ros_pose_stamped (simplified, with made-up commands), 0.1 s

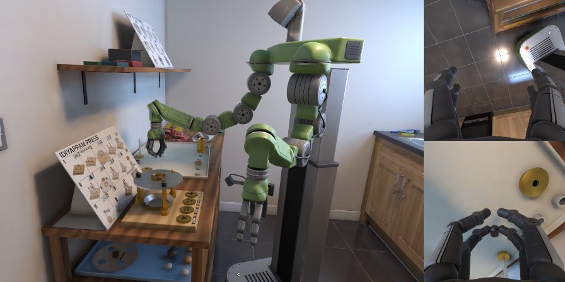R 574 -380 920, 1 0 -100, 93 36 1, 10, tips 19 -13 146, 18 13 146, -18 15 147, -18 -15 147. L 357 410 950, 0 0 -100, -61 -79 0, 126, tips 18 74 147, 18 -74 146, -18 -74 147, -18 74 147. Base. Camera 672 1018 1378, -27 -93 -26, -96 27 4
right_pose: {position: {x: 0.5738, y: -0.3802, z: 0.9205}, orientation: {x: 0.565, y: 0.825, z: 0.003, w: 0.002}}
right_gripper: {position: 0.0105}
right_thumb: {thumb_x: 0.0185, thumb_y: -0.0135, thumb_z: 0.1461}
right_index: {index_x: 0.0184, index_y: 0.0130, index_z: 0.1462}
right_middle: {middle_x: -0.0184, middle_y: 0.0146, middle_z: 0.1470}
right_ring: {ring_x: -0.0184, ring_y: -0.0147, ring_z: 0.1470}
left_pose: {position: {x: 0.3575, y: 0.4100, z: 0.9497}, orientation: {x: -0.947, y: 0.322, z: 0.002, w: 0.001}}
left_gripper: {position: 0.1261}
left_thumb: {thumb_x: 0.0181, thumb_y: 0.0743, thumb_z: 0.1467}
left_index: {index_x: 0.0184, index_y: -0.0741, index_z: 0.1462}
left_middle: {middle_x: -0.0184, middle_y: -0.0741, middle_z: 0.1467}
left_ring: {ring_x: -0.0184, ring_y: 0.0738, ring_z: 0.1469}
base: {forward: 0.0000, left: 0.0000, turn_left: 0.000}

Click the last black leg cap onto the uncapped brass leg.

right_pose: {position: {x: 0.5705, y: -0.3596, z: 0.9263}, orientation: {x: 0.493, y: 0.870, z: 0.003, w: 0.001}}
right_index: {index_x: 0.0184, index_y: 0.0127, index_z: 0.1463}
right_middle: {middle_x: -0.0184, middle_y: 0.0036, middle_z: 0.1431}
right_ring: {ring_x: -0.0184, ring_y: -0.0046, ring_z: 0.1436}
left_pose: {position: {x: 0.3575, y: 0.4101, z: 0.9496}, orientation: {x: -0.947, y: 0.322, z: 0.002, w: 0.002}}
left_gripper: {position: 0.1259}
left_thumb: {thumb_x: 0.0181, thumb_y: 0.0742, thumb_z: 0.1463}
left_index: {index_x: 0.0184, index_y: -0.0746, index_z: 0.1460}
left_middle: {middle_x: -0.0184, middle_y: -0.0744, middle_z: 0.1468}
left_ring: {ring_x: -0.0184, ring_y: 0.0736, ring_z: 0.1469}
base: {forward: 0.0000, left: 0.0000, turn_left: -0.001}
